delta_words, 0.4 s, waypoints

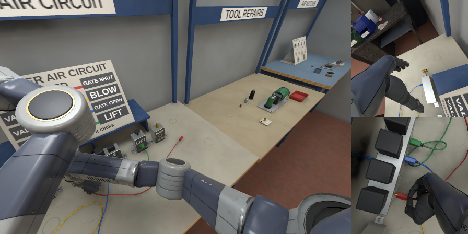R -367 563 266, -67 75 -4, 69 63 36, 0, tips 15 38 106, 19 53 108, 7 45 63, -10 43 56, -22 42 51. L -548 269 241, -1 100 7, 64 -5 77, 96, tips 15 12 123, 21 -106 124, 4 -106 125, -13 -107 122, -28 -104 102. Base. Camera 602, 0 63 78, 100 0 0

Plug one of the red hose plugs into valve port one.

R left 6 up 4 away 11 tipaway 0t503510495i503489493m500500500r500500500l500500500 L right 0 B500500500
